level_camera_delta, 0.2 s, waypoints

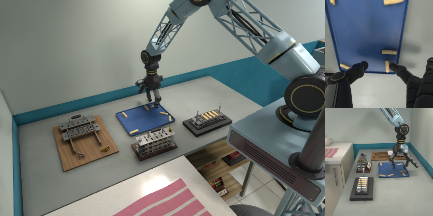R -49 701 1115, 3 100 -3, -48 4 88, 58, tips 0 -42 176, 30 125 157, 0 39 178, -30 125 157. Base. Camera 1590, 1 56 83, 100 -1 0

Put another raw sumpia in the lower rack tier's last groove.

R475505506500501500501t500500500i500500500m500500500r500500500 B500500500
